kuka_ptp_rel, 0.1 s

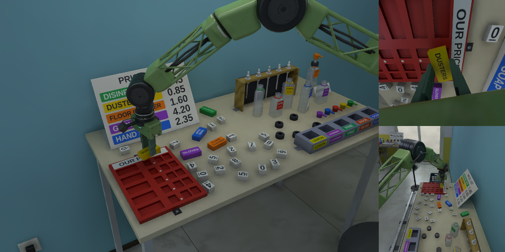R joints -7 59 69 0 52 137, 1057 113 881, -1 0 -100, 77 -64 0, 32. Torso joints 676. Base. Camera 787 985 1540, 12 -84 -52, -99 -13 -2

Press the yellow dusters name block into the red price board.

PTP_REL {A1 -0.53, A2 1.64, A3 -4.01, A4 0.09, A5 2.13, A6 3.75}
GRIP(0.0)
